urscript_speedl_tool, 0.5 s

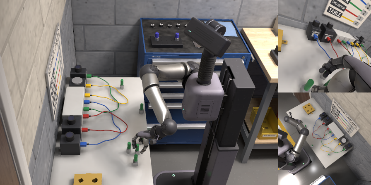R 57 1211 1049, -24 94 -25, -73 0 69, 29, tips 13 18 104, 20 59 105, 5 60 105, -8 34 55. Base. Camera 1311, 3 64 77, 100 -5 0

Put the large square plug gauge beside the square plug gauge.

speedl(in_tool([-0.002, 0.001, 0.062, 0.00, 0.00, 0.00]), a=5)
rq_move(162)
set_thumb([0.000, 0.000, 0.000])
set_index([0.000, 0.000, 0.000])
set_middle([0.000, 0.000, 0.000])
set_ring([0.000, 0.000, 0.000])
set_base([0.000, 0.000, 0.000])
